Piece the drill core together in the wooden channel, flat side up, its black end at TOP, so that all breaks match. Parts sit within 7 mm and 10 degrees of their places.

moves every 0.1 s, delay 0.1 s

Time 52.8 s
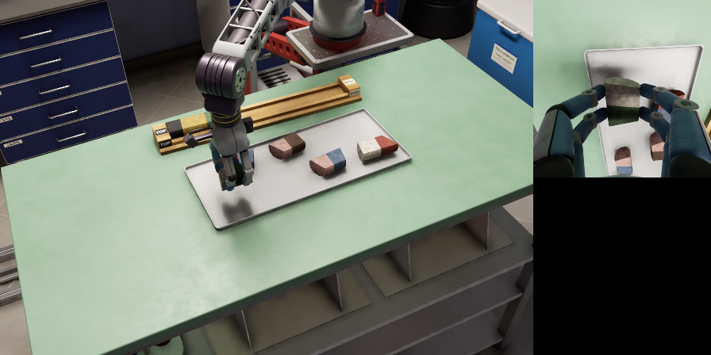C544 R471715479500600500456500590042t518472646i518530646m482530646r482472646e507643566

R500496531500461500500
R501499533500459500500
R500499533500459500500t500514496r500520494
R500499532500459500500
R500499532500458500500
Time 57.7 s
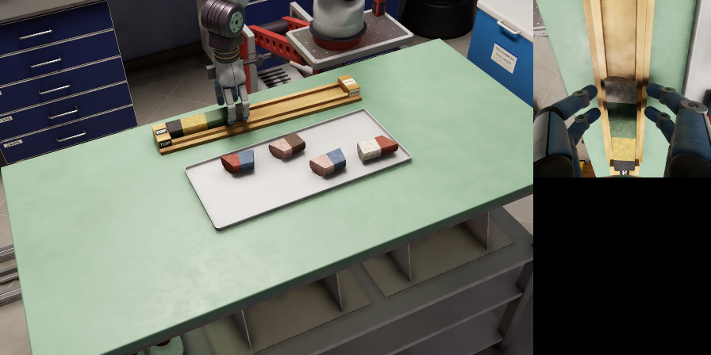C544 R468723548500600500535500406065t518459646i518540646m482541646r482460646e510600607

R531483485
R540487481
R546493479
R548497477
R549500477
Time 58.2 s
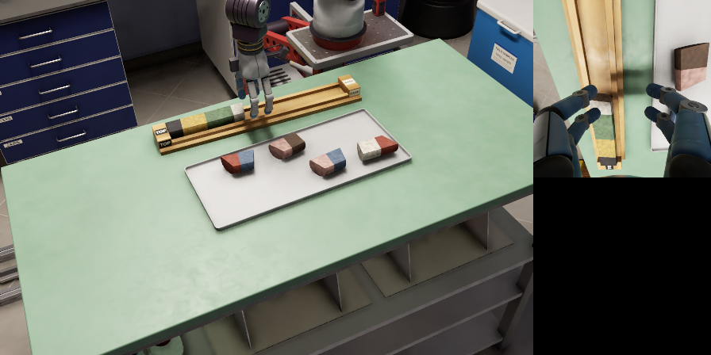C544 R485716542500600500535500406065t518459646i518540646m482541646r482460646e520596608

R549500477
R549500477
R549500477
R549500477
R549501477
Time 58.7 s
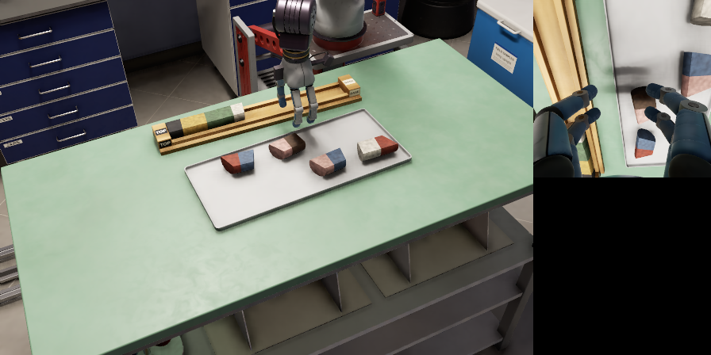C544 R510716531499600500535500406065t518459646i518540646m482541646r482460646e530596603

R549503477
R549504477
R548507477
R548508477
R544509480
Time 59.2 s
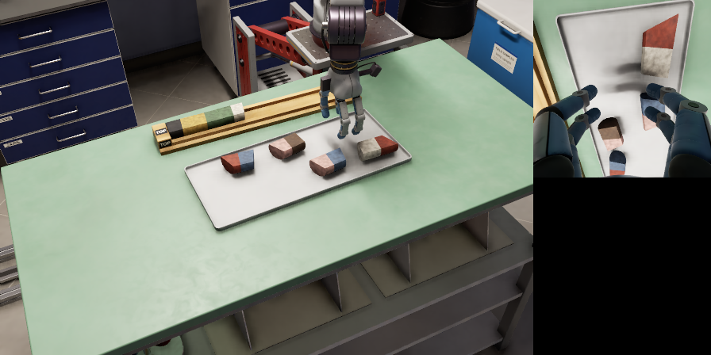C544 R536717520500600500535500406065t518459646i518540646m482541646r482460646e541600596

R538509483
R527507487
R518505491
R509503496
hold
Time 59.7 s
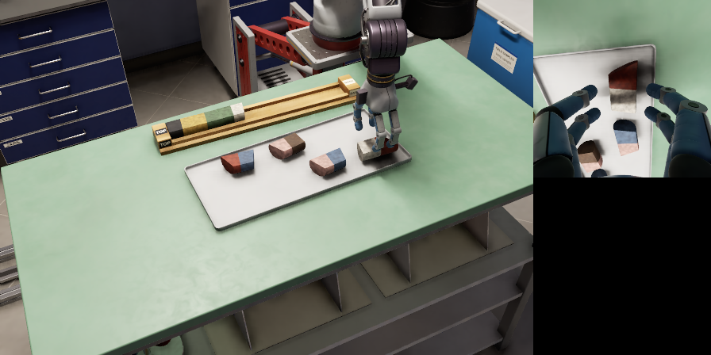C544 R553721513500600500535500406065t518459646i518540646m482541646r482460646e548604590

hold
R498505501t500501500i500499500m500499500r500501500
R498510501t500504500i500494500m500494500r500506500
R499515501t500516498i500477496m500477496r500523496
R500516501t500502500i500498500m500498500r500502500
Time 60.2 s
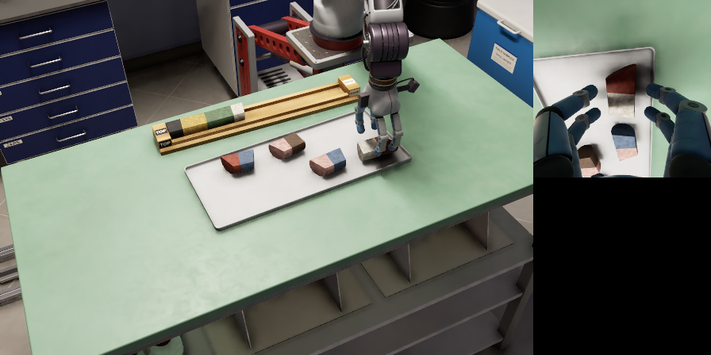C544 R554723513500600500535500406063t518461646i518539646m482539646r482461646e548605589

R500515501t500501501i500501501m500501501r500499501
R500510500t500500501i500504502m500503502r500496502
Rt500504501i500501501m500496501r500499501
Rt500505500
R500500500t500510498i500486497m500486497r500515497
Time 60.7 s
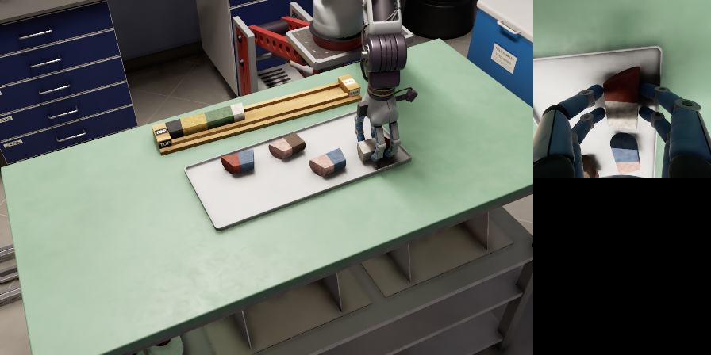C544 R554729513500600500535500406048t518468647i518532647m482531647r482467647e549607586

Rt500522493i500468489m500470489r500532489
Rt500528488i500459482m500460481r500541482
R500495500t500524491i500466486m500466485r500534486
R500489500t500520493i500471489m500471489r500529489
R499480500t500517495i500474492m500474491r500526492
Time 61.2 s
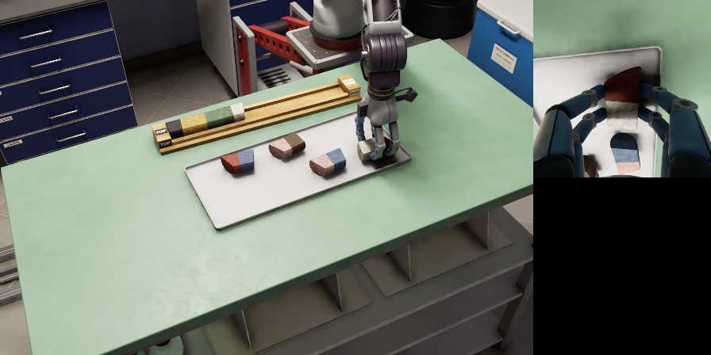C544 R554729513500600500535500406041t518472646i518529646m482528646r482471646e549607586

R498475501t500516495i500476492m500476492r500524492
R493470504t500515496i500477493m500477493r500522493
R487471509t500514496i500478494m500478493r500521494
R476476516i500479494m500479493
R467484522t500513496i500480494r500520494
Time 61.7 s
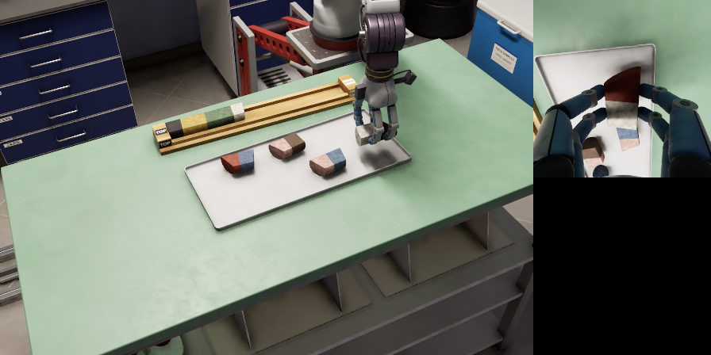C544 R551717515500600500535500406042t519472646i518529646m482528646r482471646e547602593

R459491526r500519494
R456497529m500480494r500519495
R453500531
R453499532
R453499532
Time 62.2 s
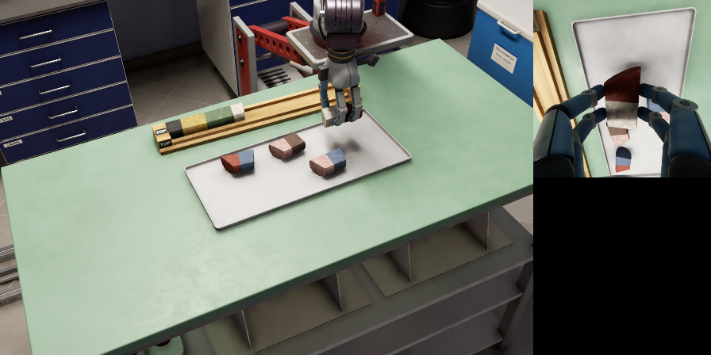C544 R530713527500600500535500406042t519471646i518529646m482528646r482471646e538595603

R453499531
R453501531
R453502531
R453504531
R454504530
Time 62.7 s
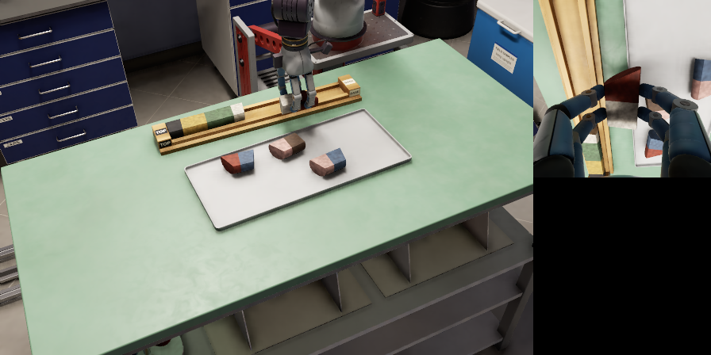C544 R506714542501600500535500406042t519471646i518529646m482528646r482471646e529592612

R459504527
R467503522
R477503515
R486502510
R493501505
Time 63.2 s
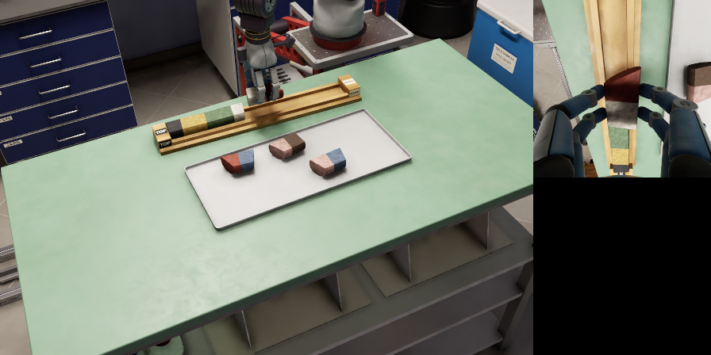C544 R486716554500600500535500406042t519471646i518529646m482528646r482471646e522592616

R498499501500499500500
R500499500
hold
hold
R500502500500499501500
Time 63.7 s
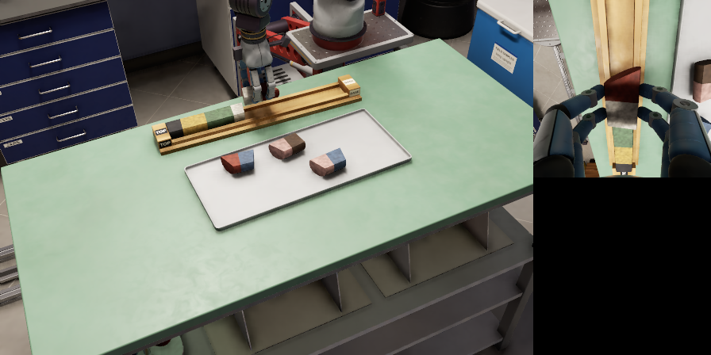C544 R484716555500600500536500407042t519471646i518529646m482528646r482471646e521592616

R500505500500498500500
R500511500
R500514500
R500516500
R500516500
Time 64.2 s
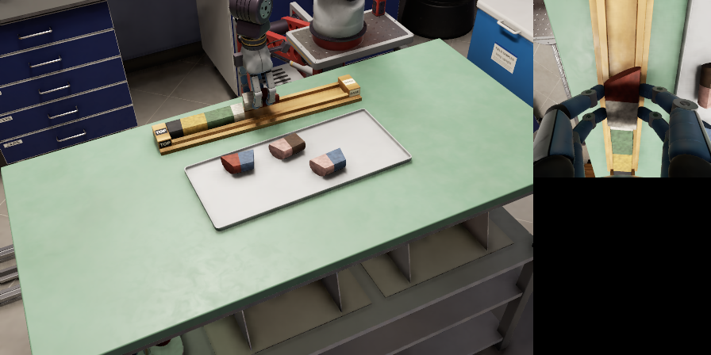C544 R484721555500600500538500407042t519471646i518529646m482528646r482471646e520593614

R499513500
R498509499
R498505499
R499504500t500510498i500485496m500485496r500515496
R500502500t500503499i500495499m500495499r500505499
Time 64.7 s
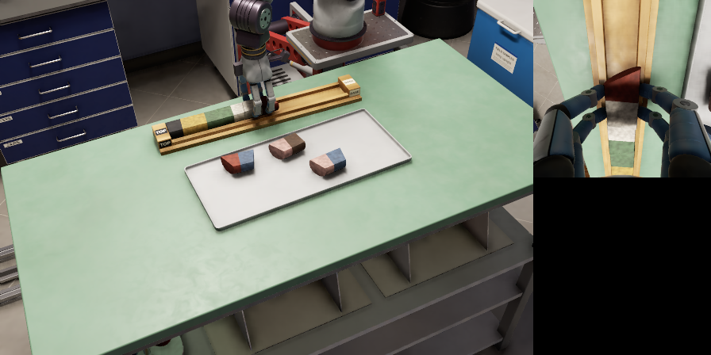C544 R484727555500600500538500407042t519471646i518529646m482528646r482471646e517596610

R500501500t500499500i500501500m500501500r500499500
hold
Ri500501500m500501500
Rt500499500i500501500r500499500
R500501500t500497500i500503500m500503500r500497500
Rt500493500i500506500m500508500r500493500
R500498500t500491500i500509500m500510500r500491500
R500493500r500493500
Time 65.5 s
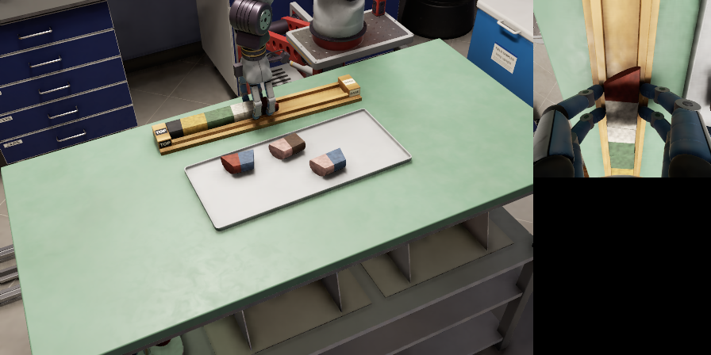C544 R484727555500600500538500407051t519466646i518533646m482533646r482466646e517596610

R500487498
R499483495
R497481486
R495481476500501500500
R492485463500502500500
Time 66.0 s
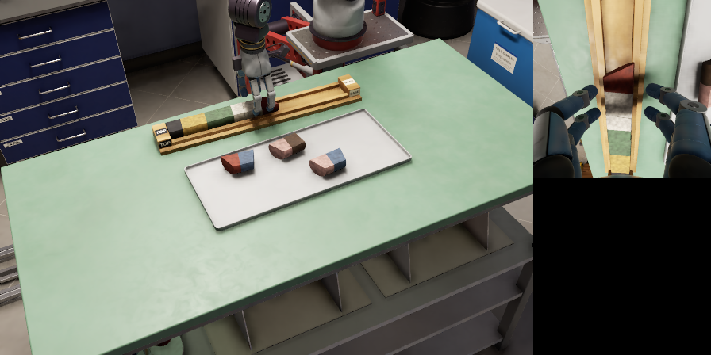C544 R483721552500600500538500407065t519459646i518540646m482540646r482459646e519595612

R490489454500503500500
R488497448500503500500
R488502446500503500500
R487507446500503500500
R487509446499503500500
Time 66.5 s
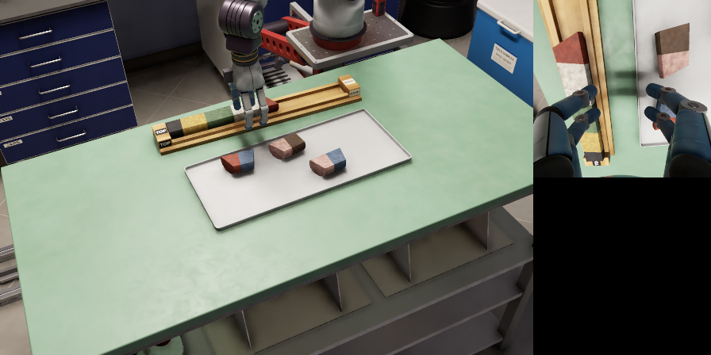C544 R479716529500600501533500406065t519459646i518540646m482540646r482459646e515603599

R489510452499503500500
R491509459499503501500
R493507471
R496505481
R498503491
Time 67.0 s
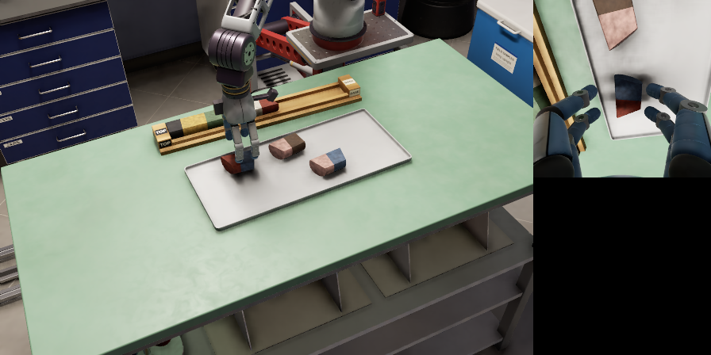C544 R475721506500600500529500404065t519459646i518540646m482541646r482459646e511617583

R500501496
hold
hold
R499505501t500501500i500499500m500499500r500501500
R499511502t500505500i500493500m500493500r500507500
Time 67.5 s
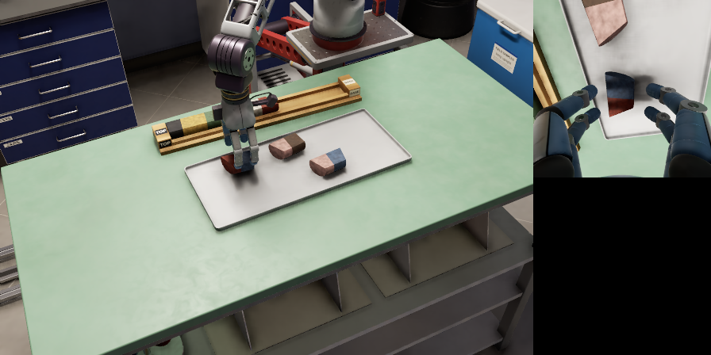C544 R475721504500600500529500404065t519459646i518540646m482541646r482459646e510619581

R500516502t500517498i500476496m500476496r500524496
R500516501t500502500i500498500m500498500r500502500
R500513500t500500501i500501501m500501501r500499501
R500510500t500500501i500505502m500505502r500495502
R500505500t500505500
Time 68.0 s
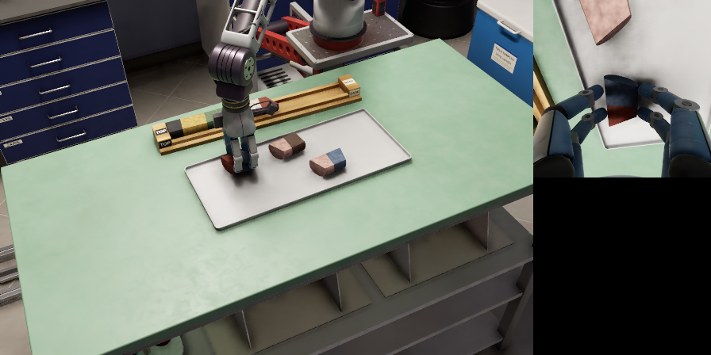C544 R474728504500600500529500404050t519466646i518532646m482532646r482468646e509621580

Rt500505500i500500501
R500500500t500512497i500481495m500481495r500519495
Rt500523492i500464487m500464487r500535487
R500499500t500526490i500462484m500463484r500536485
R500495500t500522492i500468488m500469488r500531488
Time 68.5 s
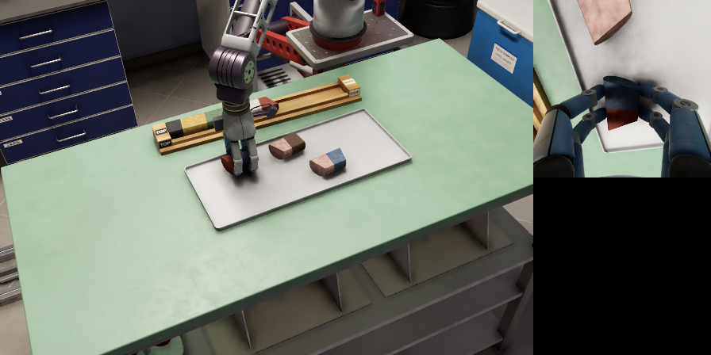C544 R474729504500600500529500404042t519471646i518529646m482529646r482471646e509622580

R500489500t500519494i500472491m500473491r500527491
R500481500t500516495i500475492m500476492r500524492
R501474501t500515495i500477493m500478493r500522493
R503470506t500514496i500478494m500479494r500521494
R507472513i500479494m500480494r500520494
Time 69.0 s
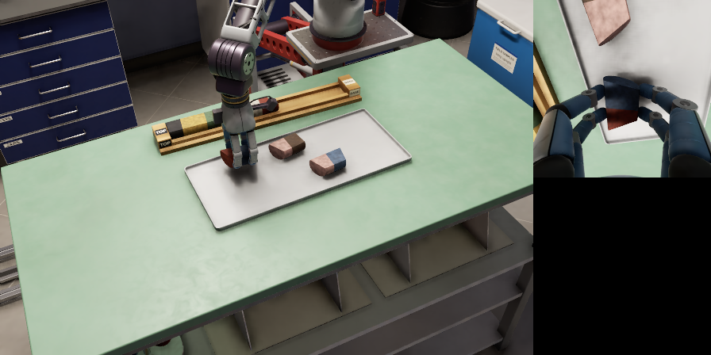C544 R474723504500600500529500404042t519472646i518529646m482529646r482471646e510619582

R512477523500499499500
R517484532
R520491539501498500500
R523497543i500480494
R524499545500498500500t500514496
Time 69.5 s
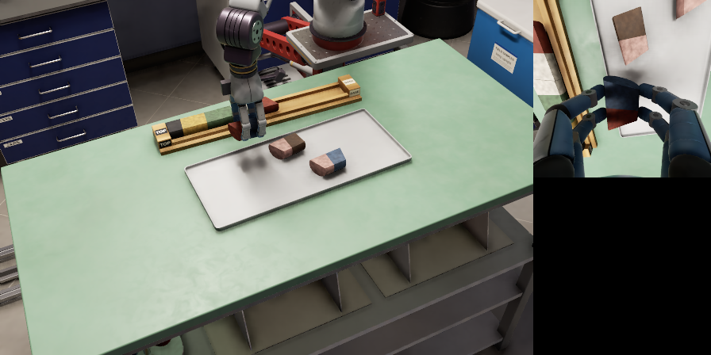C544 R481713517500600500530500405042t519471646i518529646m482529646r482471646e516606593

R524499546500498500500
R524501546500498500500
R524502546501498500500
R524503545501498499500
R523504544501498499500
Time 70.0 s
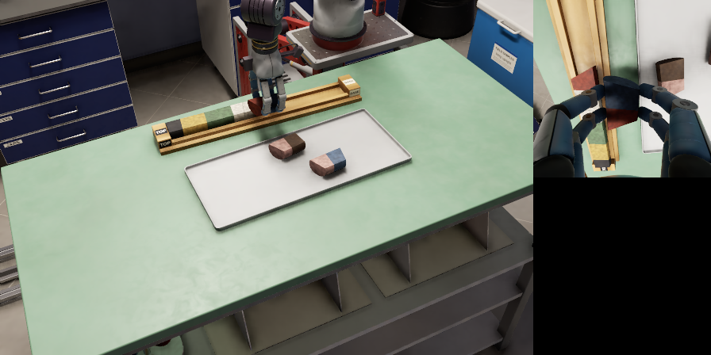C544 R492714541500600499533500406042t519471646i518529646m482529646r482471646e524594610

R521504539500498500500
R517503533
R512503523501499500500
R507502514
R504501506
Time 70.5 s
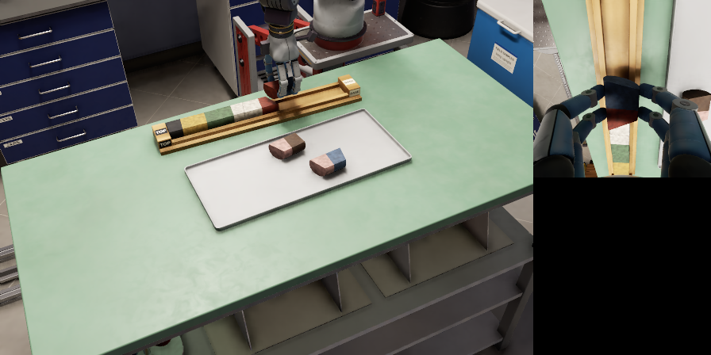C544 R501716560500600500536500407042t519471646i518529646m482529646r482471646e529588622

hold
hold
hold
R499502500
R499506500500499500500
R500511500
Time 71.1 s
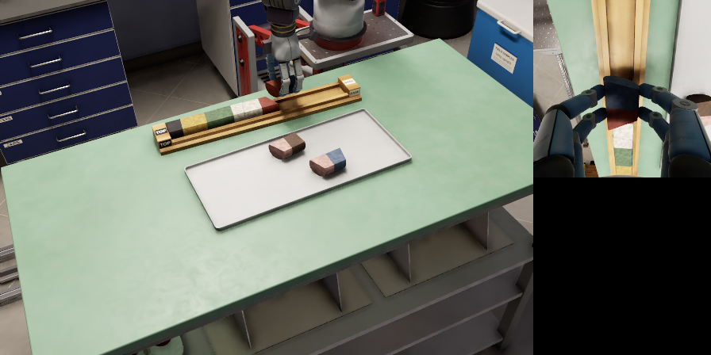C544 R502717562500600500536500407042t519471646i518529646m482529646r482471646e530588623

R500514500
R500516500
R500516500
R499513499
R498509499
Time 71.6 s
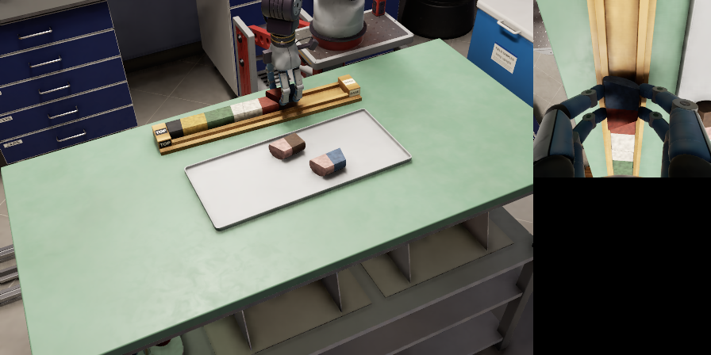C544 R501724562500600500537500407042t519471646i518529646m482529646r482471646e527590618

R498506499
R499504500t500510497i500484496m500485496r500515496
R500503500t500504499i500495499m500495499r500505499
Rt500499500i500501500m500501500r500499500
hold
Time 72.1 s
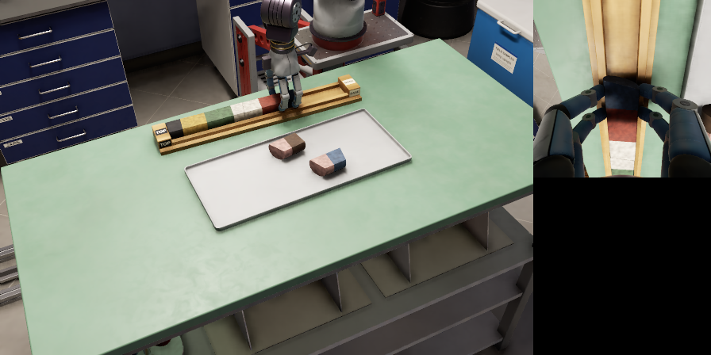C544 R501727561500600500537500407043t519471646i518529646m482529646r482470646e526592615

Ri500501500m500501500
R500501500t500499500r500499500
Rt500497500i500503500m500503500r500498500
Rt500493500i500507500m500507500r500493500
Rt500491500i500509500m500509500r500490500
R500498500r500493500
R500495500
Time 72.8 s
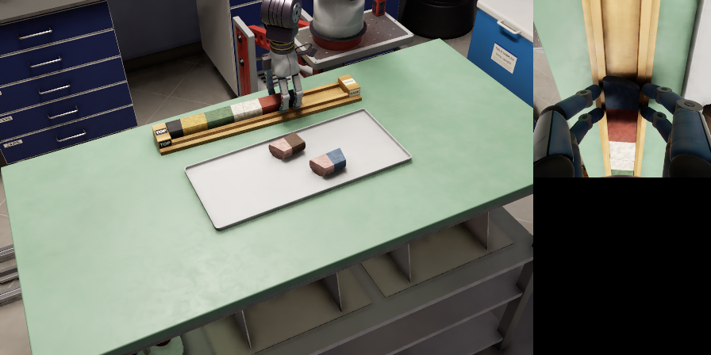C544 R501728561500600500537500407058t519463646i518537647m482536646r482463646e526592615

R500490499
R501485497
R503481491
R507480481500499500500
R511482470500498500500
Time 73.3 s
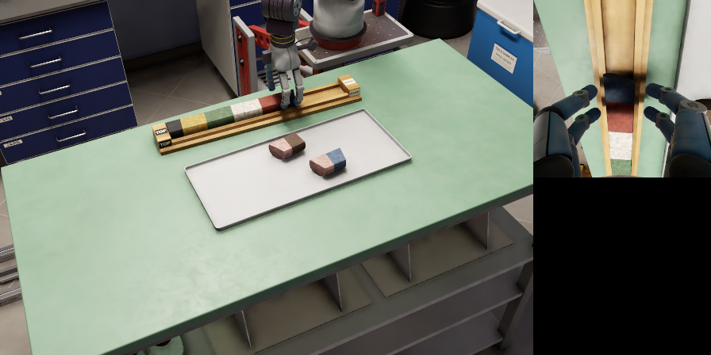C544 R501722560500600500537500407065t519459646i518540646m482540646r482460646e528590618

R516486458500498500500
R518491450500497500500
R520497446500497500500
R520501446499497499500
R521504445499497499500
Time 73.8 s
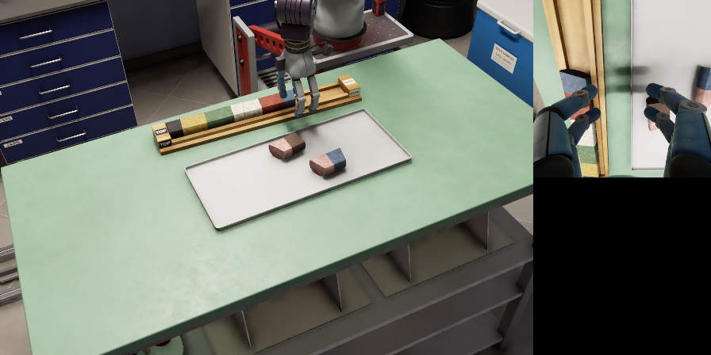C544 R510715539499600501541501409065t519459646i518540646m482540646r482460646e531593609

R520506445499497500500
R521509445500497500500
R519509449500497500500
R517509455
R513508465499498500500
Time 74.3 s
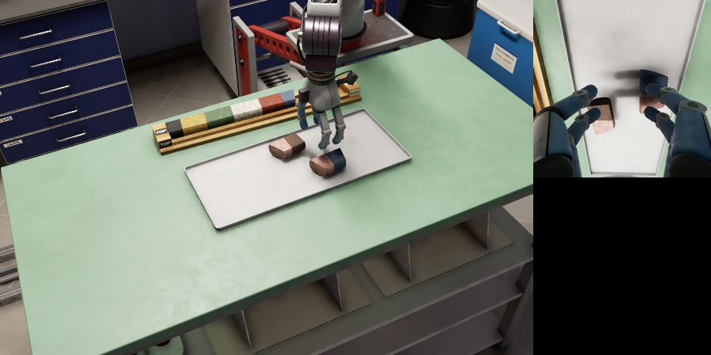C544 R522719512500600501546501411065t519459646i518540646m482540646r482460646e534605589

R509507476
R505503486
R502501494
hold
hold
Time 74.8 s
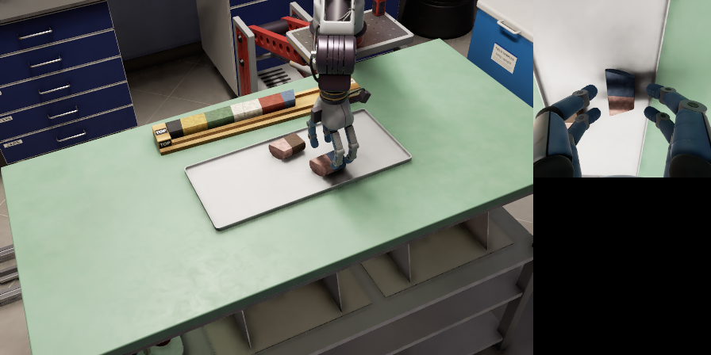C544 R526721501500600501547501412065t519459646i518540646m482540646r482460646e536612581

R500506501t500501500i500498500m500498500r500502500
R499511502t500507499i500490499m500490499r500510499
R499516501t500501500i500499500m500499500r500501500
R499516501t500503501i500498501m500498501r500502501
R500515500t500504501i500497501m500497501r500503501
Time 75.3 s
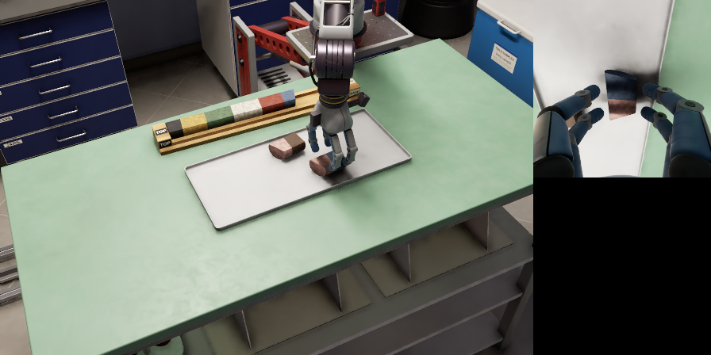C544 R526725501500600500547500412056t519463646i518535646m482535646r482465646e535613580

R500510500t500507500i500495500
Ri500495500m500495500r500505500
Rt500505500i500494500m500495500r500505500
Rt500508498i500488497m500488497r500512497
Rt500521494i500471490m500471490r500529490
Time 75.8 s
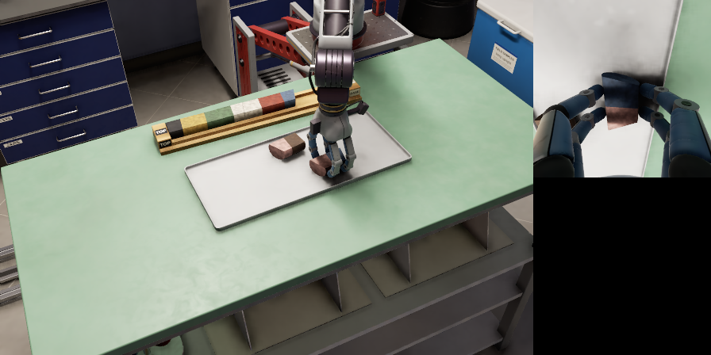C544 R526729501500600500547500412046t519469647i518531647m482531647r482469647e535614579

Rt500529489i500460482m500460482r500540482
R500495500t500526490i500465485m500464485r500536485
R500489500t500522492i500469488m500469488r500532488
R500480500t500519493i500472490m500472490r500528490
R500474501500501500500t500518494i500474491m500474491r500526491
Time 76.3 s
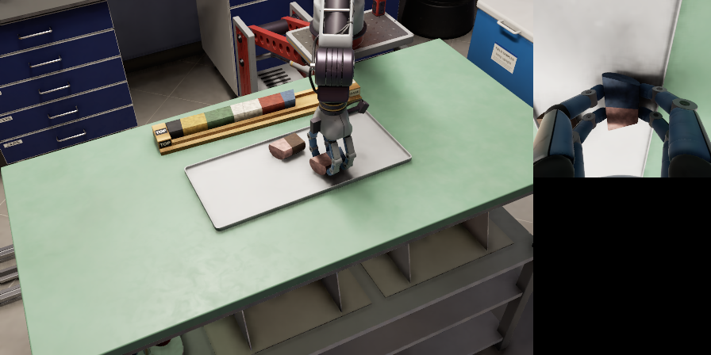C544 R526728501500600500547500412041t519471646i518528646m482528646r482471646e535614579

R500470505500506500500t500517495i500476492m500475492r500524492
R499472509500512500500m500476492
R499478515500521500500t500516495
R498485519500529500500
R498491525500536500500i500477493m500477493r500523493
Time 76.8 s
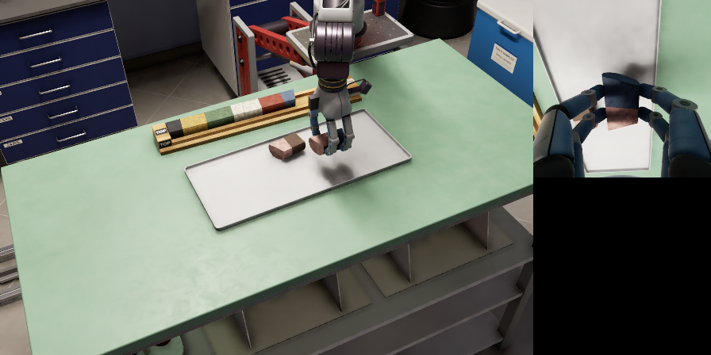C544 R526715504500600500532500405042t519471646i518528646m482529646r482471646e536607586

R497496528500539500500
R497499529500541500500t500517495m500476492r500524492
R497500529501542500500
R497499529501542500500
R497499529500542500500
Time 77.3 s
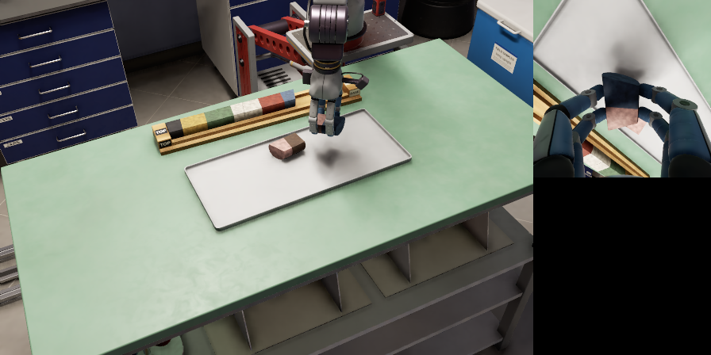C544 R524713518500600500465500406042t519471646i518528646m482529646r482471646e536600597

R498499529500542500500
R498499529500542500500
R497499529500542500500
R497498530500542500500
R497499529501542500500
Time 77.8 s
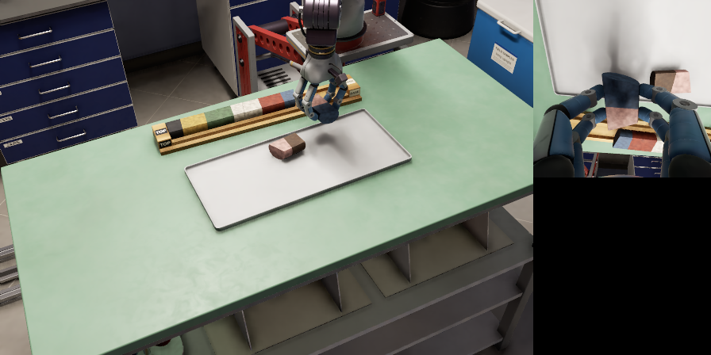C544 R522713533500600500411500454042t519471646i518528646m482529646r482471646e535594607

R498499529501542500500
R497500529500542500500t500516495m500477493r500523493
R497499529500542500500
R497501529501542500500
R498502529501542500500
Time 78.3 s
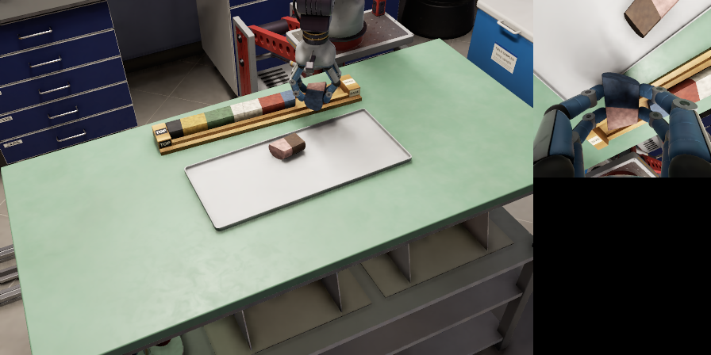C544 R520713548500600500404500527042t519471646i518528646m482529646r482471646e536589617

R497503529500542500500
R497504528500541500500
R498504525501536500500
R498504521501530500500
R499502515500521501500
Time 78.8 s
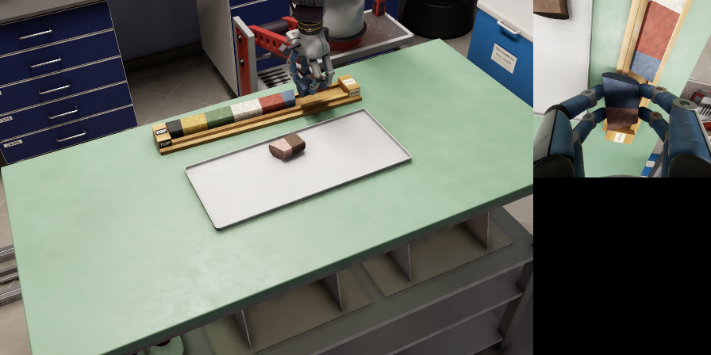C544 R518716562501600500445500583042t519471646i518528646m482529646r482471646e536586626

R499502509500513501500
R500501504500506500500
hold
hold
hold
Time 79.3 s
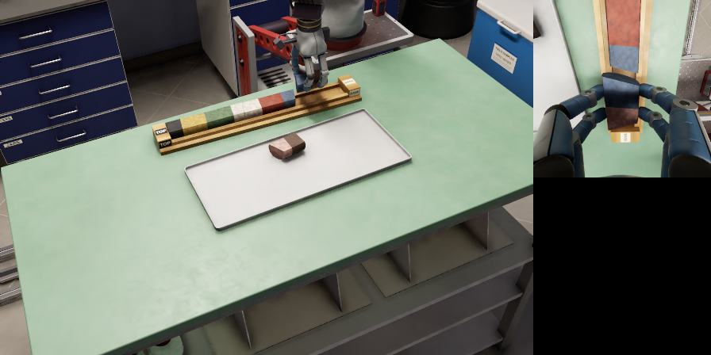C544 R517717566500600500465500593042t519471646i518528646m482529646r482471646e536586629

R498502502
R497506503
R498512503
R500515501
R500517501
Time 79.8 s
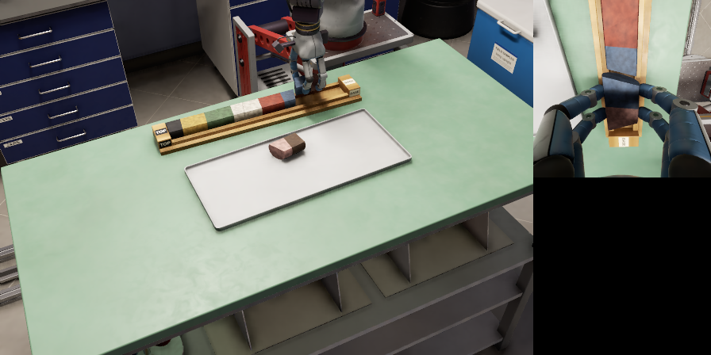C544 R517720567500600500464500593042t519471646i518528646m482529646r482471646e536586627

R500515500
R499513500
R499509499
R499506500
R499504500t500513497i500482495m500482495r500518495
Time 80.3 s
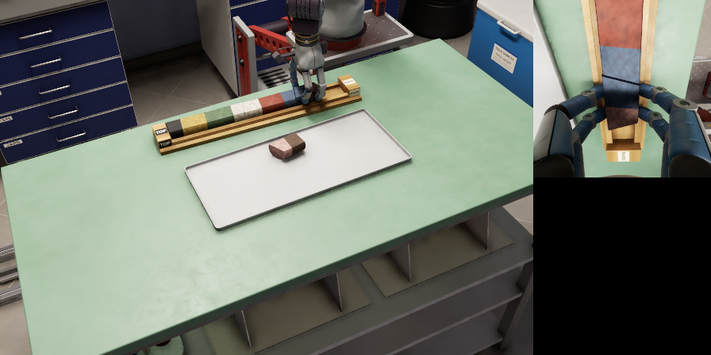C544 R516727567500600500464500593042t519471646i518528646m482529646r482471646e533588621

R499502500t500504499i500494499m500494499r500506499
R500501500t500499500i500501500m500501500r500499500
hold
Rt500499500
Ri500501500m500500499r500499500
Rt500497500i500502500m500502500r500497500
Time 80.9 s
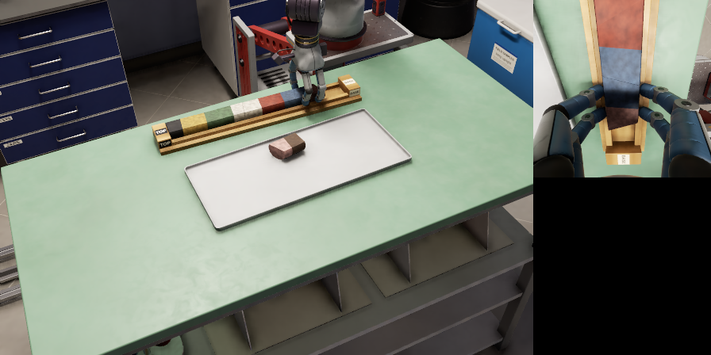C544 R516728567500600500464500593046t519469646i518531646m482531646r482469646e533589620

Rt500493500i500507500m500507500r500493500
R500497500t500491500i500509500m500510500r500491500
R500493500m500508500
R499486498
R498482494500499500500
